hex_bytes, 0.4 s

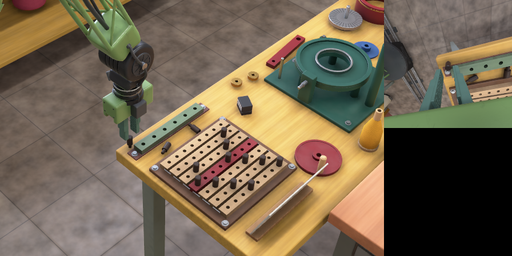R -108 1089 1055, -1 100 0, 69 0 72, 23. Camera 1134, 3 71 70, 100 -4 0

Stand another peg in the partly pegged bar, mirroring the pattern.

81180693E800800800C75
